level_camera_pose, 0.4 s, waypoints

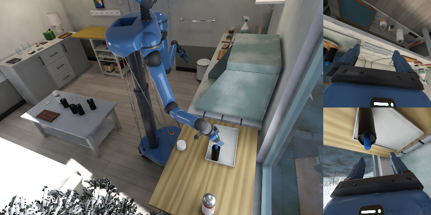R 250 945 720, 54 83 15, -27 0 96, 71. L 167 943 1819, 56 82 -6, 11 0 99, 94. Base. Camera 1993, -8 66 75, 99 12 0
R563736430554583515473500596071 L542736705556582494511500599094 B500500500

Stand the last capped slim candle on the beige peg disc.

R561738425554582517471500596071
